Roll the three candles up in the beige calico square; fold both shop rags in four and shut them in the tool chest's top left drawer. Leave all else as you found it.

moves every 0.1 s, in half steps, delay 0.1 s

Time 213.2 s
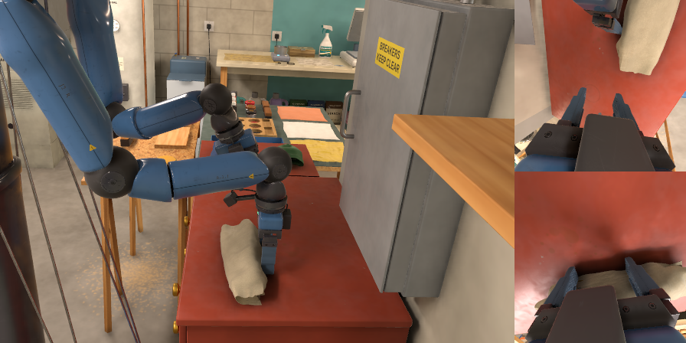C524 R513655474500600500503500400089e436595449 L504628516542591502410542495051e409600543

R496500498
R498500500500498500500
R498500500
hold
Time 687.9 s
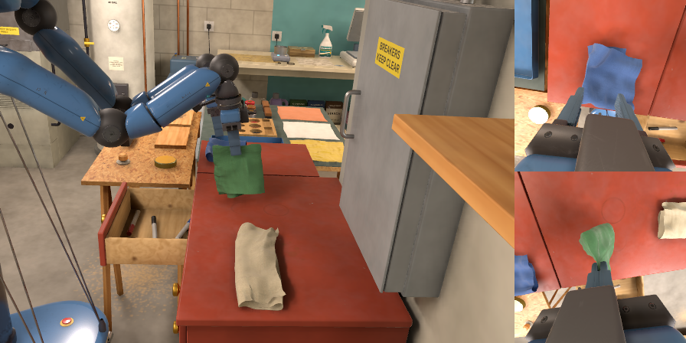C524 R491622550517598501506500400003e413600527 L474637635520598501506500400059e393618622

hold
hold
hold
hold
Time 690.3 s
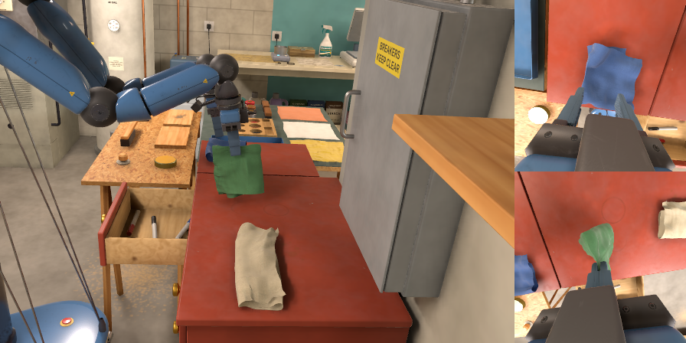C524 R491622550517598501506500400003e408587526 L474637635520598501506500400059e387602621

R494498500
R486498501502500498500
R476498506504500496500
R467498508504500494500
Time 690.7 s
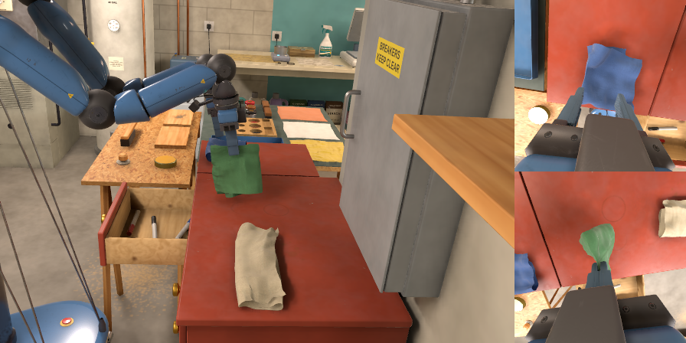C524 R489622550519598502506501400003e405590525 L474637635520598501506500400059e387602621

R459498511504500494500
R453498511506502494500
R451498512506502494500
R451498512506500494500
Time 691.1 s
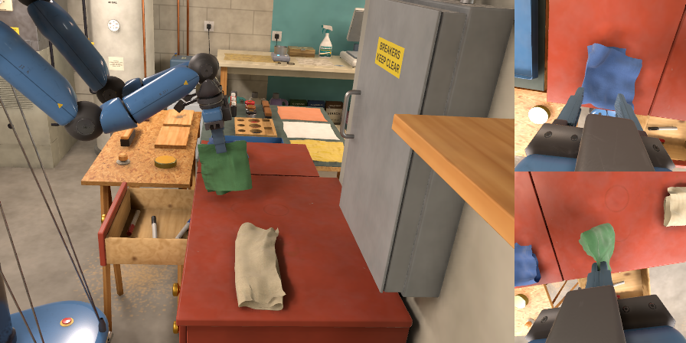C524 R480621552524597505505504400003e399596525 L474637635520598501506500400059e387602621

R451498512506500494500
R451498512506500494500
R451500512506500494500
R451502510506500494500
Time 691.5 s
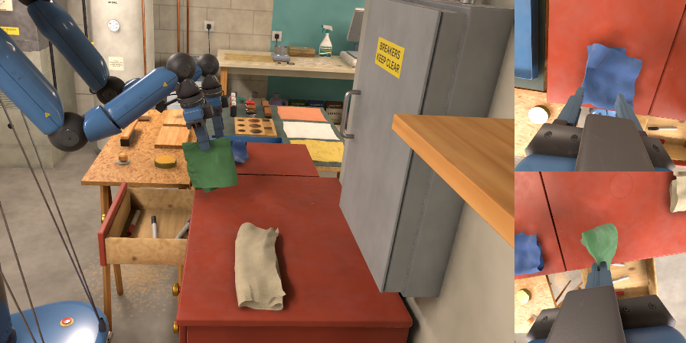C524 R469621555529595509505508400003e389603523 L474637635520598501506500400059e387602621

R451504510506500496500
R449504510508500495500
R448506508508502495500
R450506508506500498500
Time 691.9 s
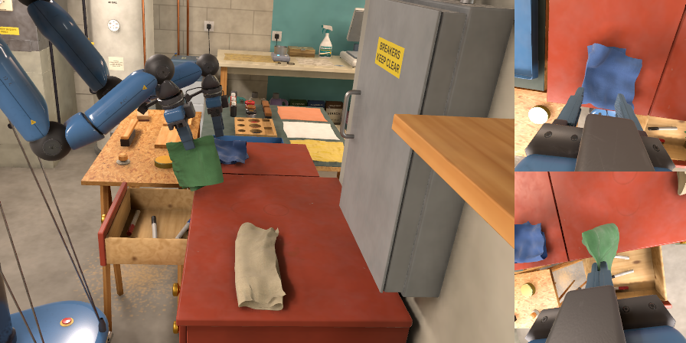C524 R458622557533593514505513401003e378609521 L474637635520598501506500400059e387602621

R450506508506500498500
R450506508506500496500
R450506508506500496500
R450508508508500497500
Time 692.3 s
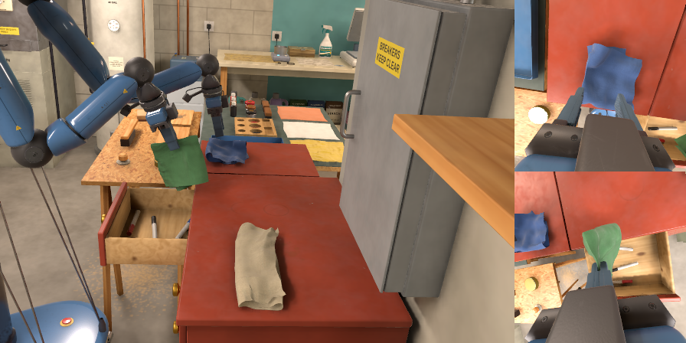C524 R446624559536591518506517402003e365614517 L474637635520598501506500400059e387602621

R456516507508500501500
R462524507510500505500
R471534508513498509500
R480542507513496513500
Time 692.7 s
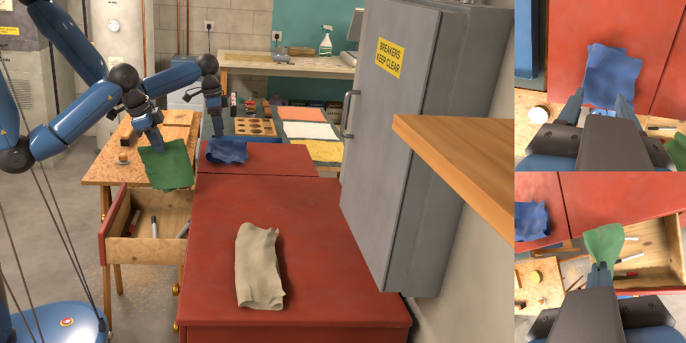C524 R437629561533591525505525403003e357616513 L474637635520598501506500400059e387602621

R488546507513496517500
R494548504513494517500
R502548504513494517500
R506548506513494517500
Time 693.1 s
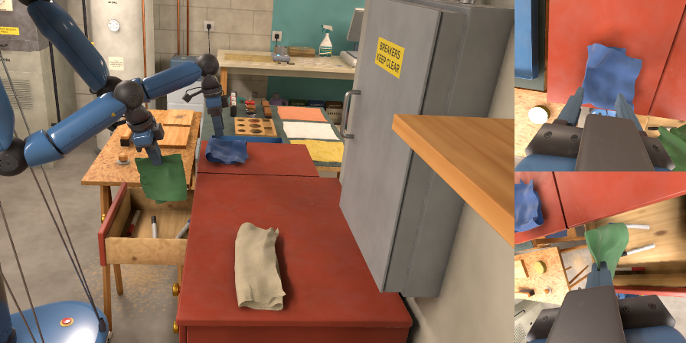C524 R436638562522591534505534406003e356616511 L474637635520598501506500400059e387602621

R512546505511494515500
R514544503511494515500
R514540501511494513500
R510534499509494511500
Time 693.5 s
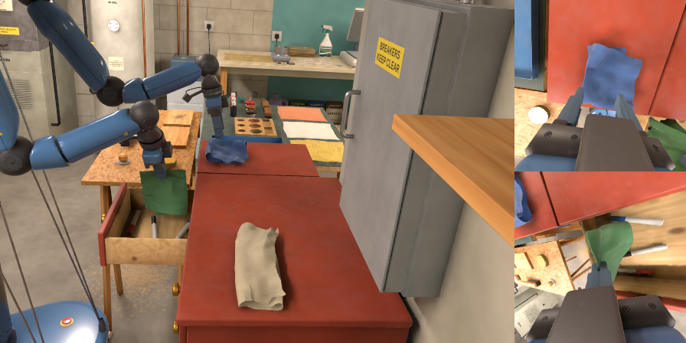C524 R439650563507589544505544410003e361616511 L474637635520598501506500400059e387602621

R506524498507496508500
R506514498504498504500
hold
hold
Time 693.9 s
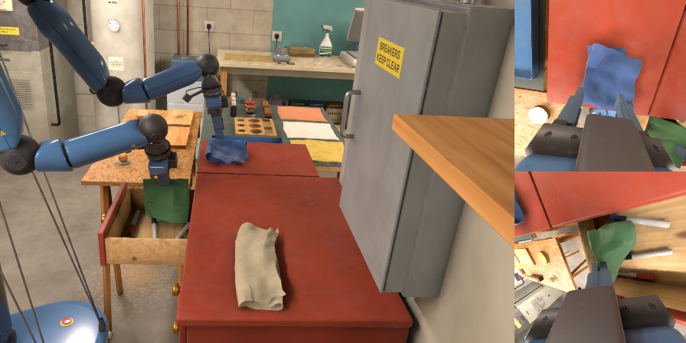C524 R440654562503588547505547412003e363615511 L474637635520598501506500400059e387602621

hold
hold
hold
hold
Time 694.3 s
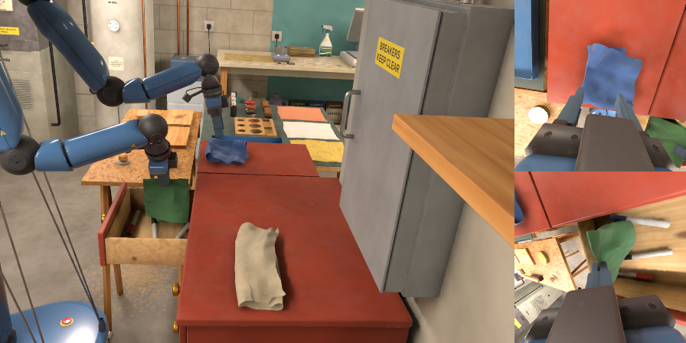C524 R440654563503588547505547412003e363615511 L474637635520598501506500400059e387602621

hold
hold
hold
R500500504
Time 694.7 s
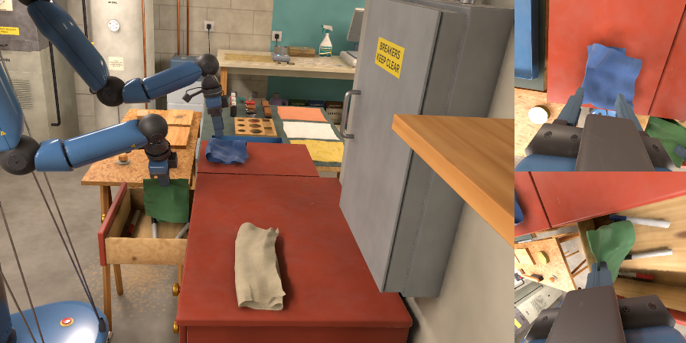C524 R440654563503588547505547412003e363615511 L474637635520598501506500400059e387602621

R501500508
R499500512502500502500
R499500516
R502500522502500500500
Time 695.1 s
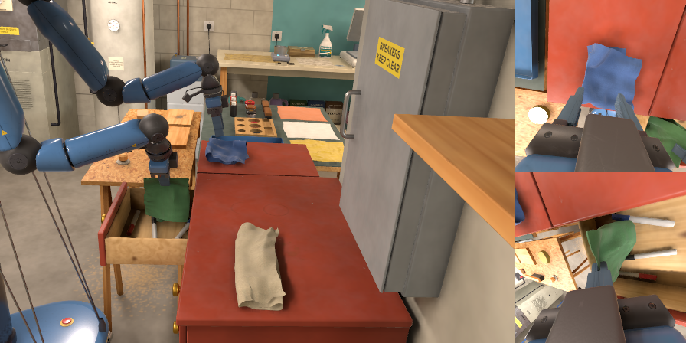C524 R440654565502588548505548412003e364615512 L474637635520598501506500400059e387602621

R502500526502500500500
R500500526504500500500
R500502524504500500500
R502506522504500502500
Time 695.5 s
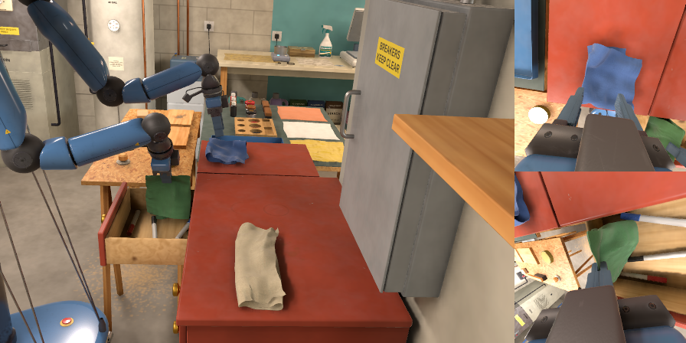C524 R440654570502587549505549413003e365615513 L474637635520598501506500400059e387602621

R501510518504500502500
R501514512504500502500
R501514508504500502500
R502510504504498500500
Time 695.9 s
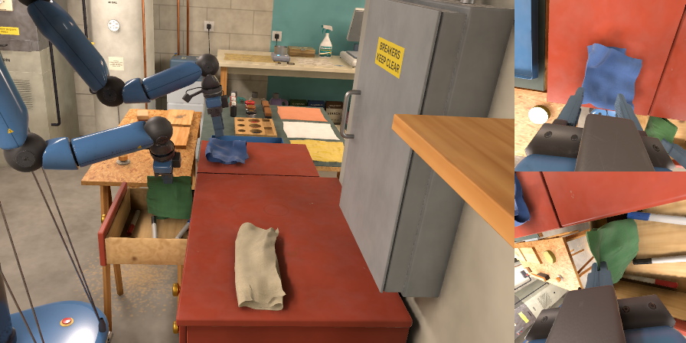C524 R441657574501586552504552414003e366614514 L474637635520598501506500400059e387602621

R502506502
R500502502502500500500
hold
hold
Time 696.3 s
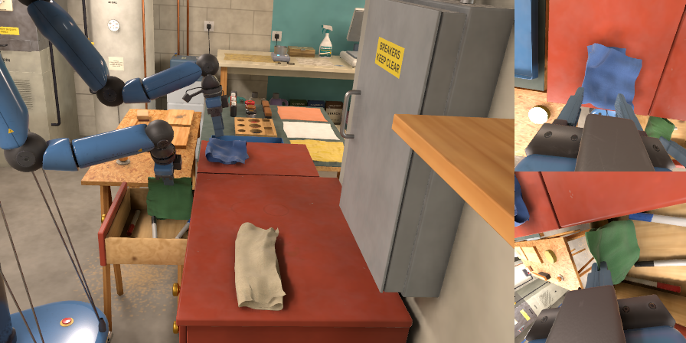C524 R441658574501585553505553415003e366614514 L474637635520598501506500400059e387602621

hold
R500500496
R499502490
R501502484502500502500
R500502478504500502500
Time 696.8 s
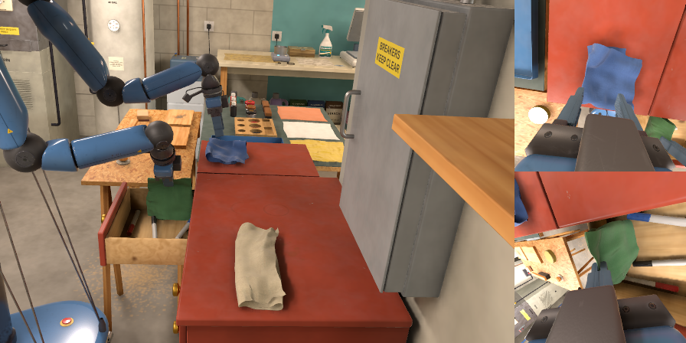C524 R441658573501585553505553416003e366614514 L474637635520598501506500400059e387602621

R502504470504498502500
R502504468504498502500
R502506466504500502500
R500508468504500502500
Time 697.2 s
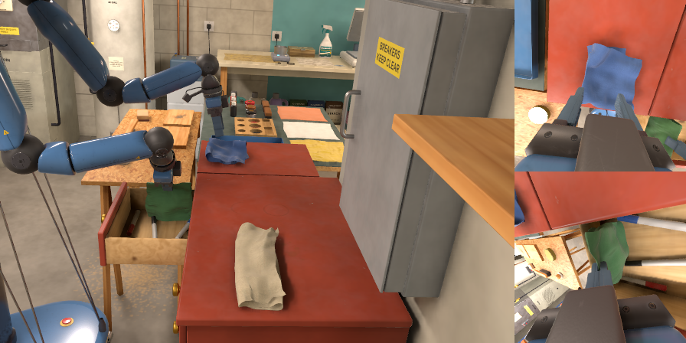C524 R441659566499583556505556417003e365615512 L474637635520598501506500400059e387602621

R502510468504500502500
R502512470504498502500
R502514470504498502500
R502516470504500502500
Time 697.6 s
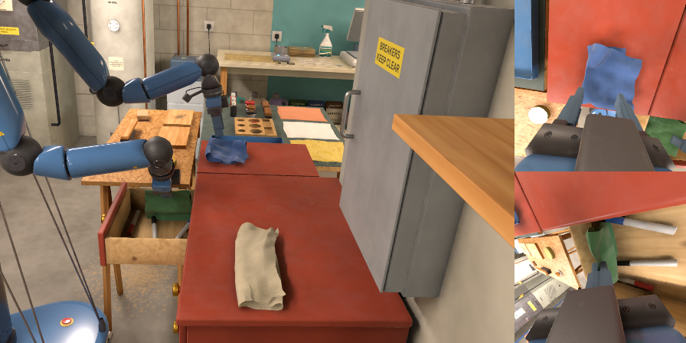C524 R441662559497581559504559419003e365615509 L474637635520598501506500400059e387602621

R500514474504500502500
R500510478
R501508484502500500500
R499506490
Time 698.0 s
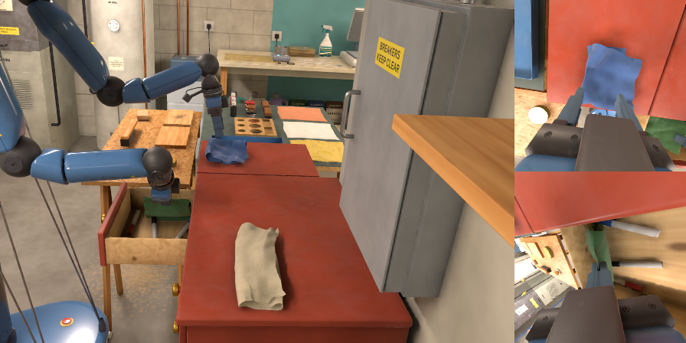C524 R442665553497579561504561421003e365615508 L474637635520598501506500400059e387602621

R500502496
hold
hold
R500502498
R500504496502498500500
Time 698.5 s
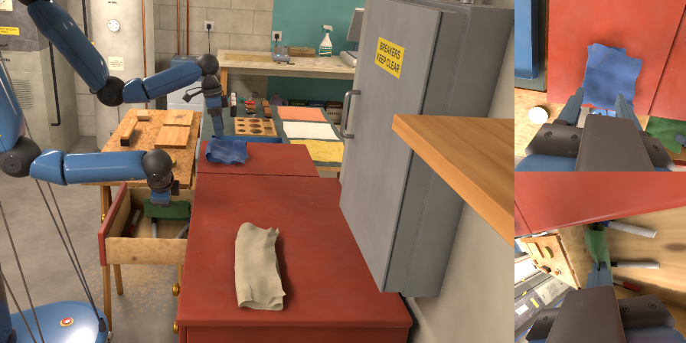C524 R442665553497579561504561421003e364615507 L474637635520598501506500400059e387602621

R499508492
R501510488504500500500
R501514484
R501516482504502500500
